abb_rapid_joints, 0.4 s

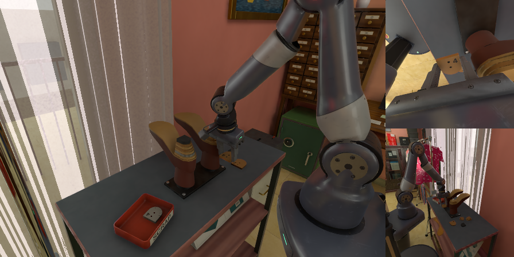R joints 25 28 113 -21 43 -65, 332 -186 133, -13 -20 -97, 83 -56 1, 46. Torso joints 538. Camera 351 488 570, 14 -88 -45, -98 -17 3
MoveAbsJ [25.1,27.9,113.1,-20.6,42.8,-65.1], vmax, fine, tool0;
g_MoveTo 45.9;
Set_torso [538.4];

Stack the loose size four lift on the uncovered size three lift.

MoveAbsJ [29.0,26.6,99.3,-11.4,64.0,-41.7], vmax, fine, tool0;
g_MoveTo 36.2;
